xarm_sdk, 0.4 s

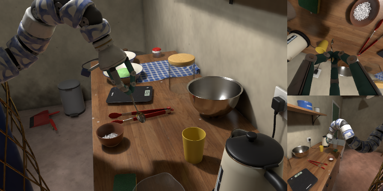R 542 279 239, 34 15 -93, -47 88 -3, 0, tips 0 -13 145, 5 0 147, -5 0 147. Camera 1016 -288 594, -53 72 -46, 83 56 -8
arm.set_servo_cartesian([541.9, 279.3, 238.6, -177.9, 21.9, -150.8])
arm.set_gripper_position(0)
arm.move_thumb(0.0, -12.7, 145.0)
arm.move_index(5.3, 0.2, 147.0)
arm.move_middle(-5.3, 0.3, 147.0)

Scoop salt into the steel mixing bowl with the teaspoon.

arm.set_servo_cartesian([451.7, 264.2, 221.9, -160.9, 16.4, -115.1])
arm.set_gripper_position(47)
arm.move_thumb(0.0, -2.5, 140.1)
arm.move_index(-14.6, -8.5, 133.9)
arm.move_middle(14.6, -8.4, 133.9)
